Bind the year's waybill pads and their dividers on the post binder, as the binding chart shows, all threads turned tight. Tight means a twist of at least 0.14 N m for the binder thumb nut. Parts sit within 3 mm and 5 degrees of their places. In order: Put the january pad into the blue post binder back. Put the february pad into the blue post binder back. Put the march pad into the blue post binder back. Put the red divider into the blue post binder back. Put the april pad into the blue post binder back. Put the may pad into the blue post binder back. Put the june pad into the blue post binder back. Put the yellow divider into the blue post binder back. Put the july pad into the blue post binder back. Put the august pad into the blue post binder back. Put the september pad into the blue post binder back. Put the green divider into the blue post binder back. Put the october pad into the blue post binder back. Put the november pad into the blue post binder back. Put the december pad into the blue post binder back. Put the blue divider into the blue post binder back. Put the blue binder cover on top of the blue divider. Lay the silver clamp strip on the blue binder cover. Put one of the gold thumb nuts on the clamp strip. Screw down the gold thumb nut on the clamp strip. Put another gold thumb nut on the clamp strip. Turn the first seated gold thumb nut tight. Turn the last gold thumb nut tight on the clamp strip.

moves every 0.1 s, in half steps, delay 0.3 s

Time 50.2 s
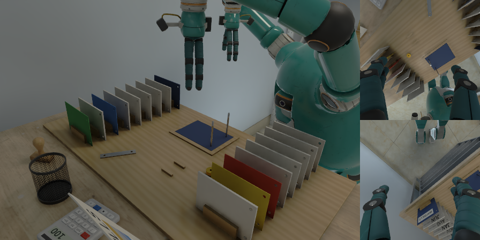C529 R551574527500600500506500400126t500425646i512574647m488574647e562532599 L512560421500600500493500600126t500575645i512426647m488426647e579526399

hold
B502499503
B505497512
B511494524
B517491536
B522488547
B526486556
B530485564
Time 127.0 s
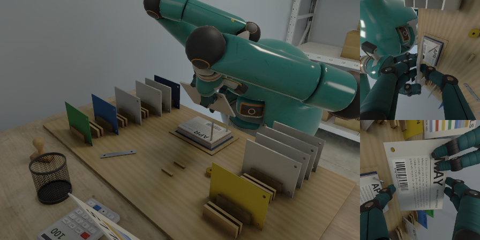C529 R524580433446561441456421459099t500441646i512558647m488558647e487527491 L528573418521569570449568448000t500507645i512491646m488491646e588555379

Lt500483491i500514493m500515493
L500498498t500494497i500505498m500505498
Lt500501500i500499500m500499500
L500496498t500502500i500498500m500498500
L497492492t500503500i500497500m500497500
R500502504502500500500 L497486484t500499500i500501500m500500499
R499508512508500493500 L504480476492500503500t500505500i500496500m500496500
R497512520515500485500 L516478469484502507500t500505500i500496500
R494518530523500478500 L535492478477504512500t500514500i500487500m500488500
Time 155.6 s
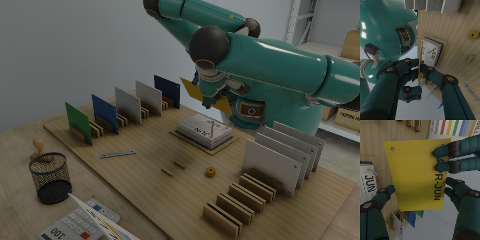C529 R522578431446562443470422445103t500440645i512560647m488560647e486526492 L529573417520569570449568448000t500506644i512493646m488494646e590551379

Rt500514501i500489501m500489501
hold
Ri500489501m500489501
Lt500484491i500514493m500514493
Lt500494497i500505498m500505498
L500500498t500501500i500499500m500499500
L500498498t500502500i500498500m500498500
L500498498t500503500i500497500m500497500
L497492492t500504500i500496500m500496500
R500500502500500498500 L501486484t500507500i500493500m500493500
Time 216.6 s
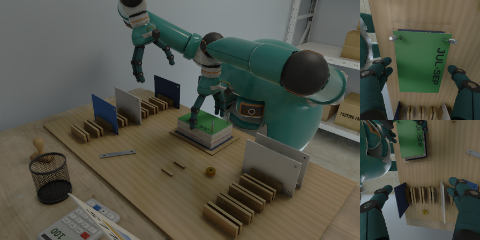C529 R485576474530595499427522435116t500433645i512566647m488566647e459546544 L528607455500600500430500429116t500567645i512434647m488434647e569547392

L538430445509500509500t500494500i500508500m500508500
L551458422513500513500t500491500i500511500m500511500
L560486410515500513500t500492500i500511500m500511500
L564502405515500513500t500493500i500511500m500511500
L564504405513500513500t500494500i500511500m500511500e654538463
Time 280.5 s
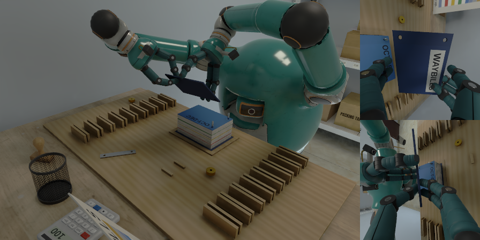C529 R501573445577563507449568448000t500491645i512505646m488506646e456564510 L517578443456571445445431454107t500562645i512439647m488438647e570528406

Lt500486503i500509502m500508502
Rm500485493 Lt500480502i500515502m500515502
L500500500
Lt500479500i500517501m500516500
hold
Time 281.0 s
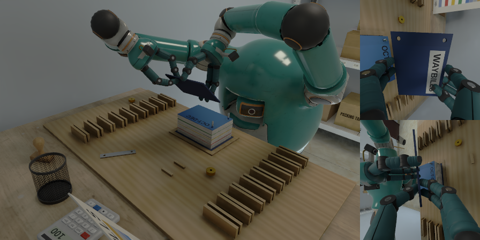C529 R501573445577563507449568448000t500491645i512505646m488506646e456564510 L517578443456571445445430454100t500559647i512442647m488442648e570528406

L500500500t500479500
Rt500516492i500482490m500488495 Lm500515501
Rt500506498i500494497m500496498
R498498500t500499500i500501500m500501500
R496498500t500498500i500502500m500502500
R496498500t500497500i500503500m500503500
R492492499t500496500i500504500m500504500
R484488497500498502500t500493500i500508500m500507500 L500502502502500498500
R467486492496494504500t500495500 L505508508510500493500
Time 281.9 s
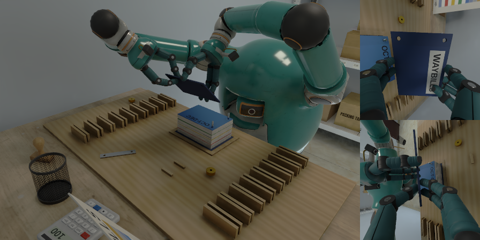C529 R500573445577563507449568448003t500488645i512508647m488508646e456564510 L517578443456571445445430454099t500559646i512442647m488443647e570528406

R455488489493488509500t500498500 L507518514519500487500
R459504485489478513500i500503500 L509526517527498480500
R467524480487472517500m500501500e520472469 L509530521531498478500e497514490
R473534480485470519500e521454481 L509532521530498476500e493526482
R473532484483470519500e521456485 L511530521530498476500
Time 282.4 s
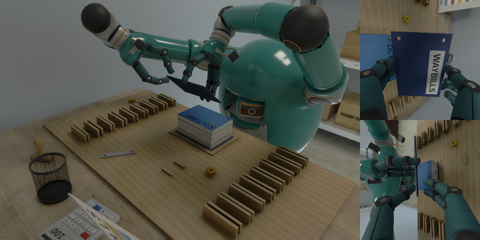C529 R492570444574567509450564442016t500482645i512515646m488515646e459562504 L518581446462579452440440448099t500559646i512442647m488442647e569531404

R473534482483470519500e519472483 L511532521530498476500
R473534482483470519500e517478481 L509532521531498478500
R473534482483470519500 L510534523533500478500
R473534482483470519500 L511532521531500478500
R473534482483470519500 L509526517525498480500
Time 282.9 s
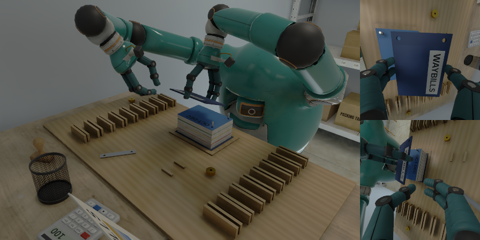C529 R484579439557580518460546421016t500483645i512517646m488516646e464552498 L522590452483596477431472433099t500559646i512442647m488442647e567539399

R473534482483470519500e508492493 L507522514521498485500
R473534484483470519500e506486498 L503512510
R475532484483470519500e502494500 L502504502504500498500
R475534484483470517500e498500504
R473534484483470517500e494506504 L500500500
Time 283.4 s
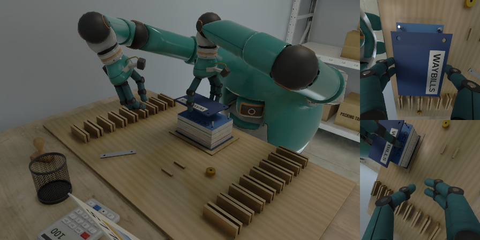C529 R476589434537591518479527406016t500483645i512517646m488516646e467552495 L525597458501600501429501429099t500559646i512442647m488442647e565548395

R471534484483470519500
R473536484483472519500
R473534484483472519500
R473532484485472517500
R477528486487474515500
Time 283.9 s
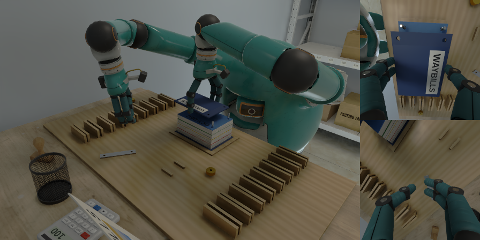C529 R468599429516598511504510401016t500483645i512517646m488516646e465553497 L525597458501600502429502429099t500559646i512442647m488442647e565548395

R481524489489480513500
R490512495493488509500
hold
R500500500
hold
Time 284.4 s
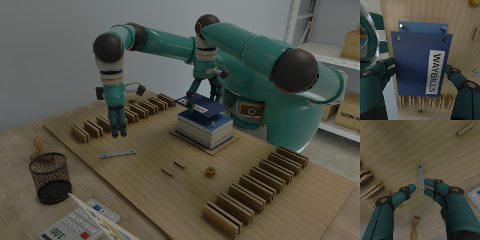C529 R461606426500600501526501403016t500483645i512517646m488516646e463556500 L525597458501600502429502429099t500559646i512442647m488442647e565548395

hold
Rt500497501i500503501m500503501
Rt500483505i500516505m500517505
Rt500466505i500532504m500537505
Rt500451500i500548500m500545501
Rt500458496i500539497m500542496 Lm500516501
Ri500528495m500527495
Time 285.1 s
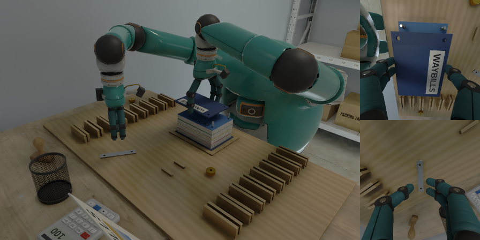C529 R461606425500600500527500404046t500468650i512531651m488531651e463556500 L525597458501600502429502429099t500559646i512442647m488442647e565548395

Rt500488496i500514496m500514496
Ri500507498
Rt500498499
Rt500499500i500499500m500500499
R500508500t500513500i500490500m500491500 L507502489498500498500
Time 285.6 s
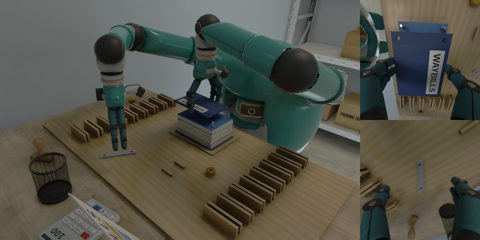C529 R461606425500600500527500404126t500426646i512573647m488573647e463556500 L525597458501600502429502429099t500559646i512442647m488443647e565548395

R500518500t500513500i500488500m500488500 L520506477496502496500
R500526500t500511500i500489500m500488500 L520510477496502496500
R500526500t500507500i500489500m500489500 L509510487
R500526500t500506500i500489500m500489500 L502508498
R500526500t500506500i500489500m500488500e498506500 L500508500
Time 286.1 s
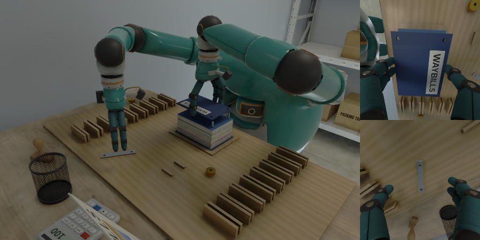C529 R461610425500600500527500404108t500437646i512562647m488562647e462557500 L528599454503600499429501430099t500559646i512442647m488443647e567549393

R500520500t500506500i500489500m500488500e498504504 L500506500
Rt500507499i500489496m500488495e500498502 L498504500
Rt500507499i500489492m500488490
Rt500508500i500488486m500487485 L500502500
Rt500508496i500488487m500489488
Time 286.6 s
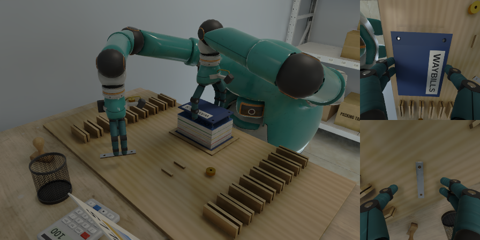C529 R461615425500600500527500404082t500446646i512546646m488545646e462559500 L528601454503600499429502430099t500559646i512442647m488443647e567550392

Rt500509493i500489491m500489493 L502502498
Rt500509490i500490497m500490498
Rt500513487i500494499m500494499 L500502502
Rt500511491i500495500m500496500
Rt500509494m500498500
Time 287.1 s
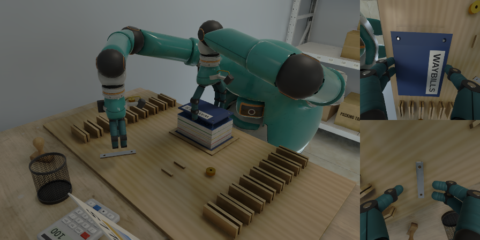C529 R461615425500600500527500404050t500460639i512527631m488526631e462559500 L528601454503600499429502430099t500559646i512442647m488443647e567551392

Rt500506498i500498500
Rt500505500
Rt500505500
Rt500503500
hold
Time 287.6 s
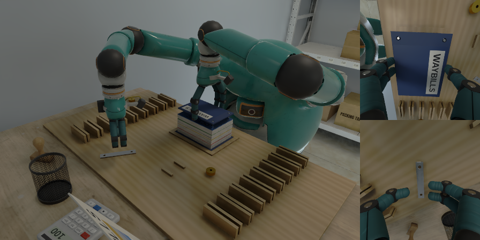C529 R461615425500600500527500404032t500474629i512523631m488522631e462559500 L528601454503600499429502430099t500559646i512442647m488443647e567551392

L500506500
L500516500t500481500i500515500
L500520500t500491501i500507501m500508501
L500516500t500501500i500499500m500499500
Lt500501500i500498500m500498500
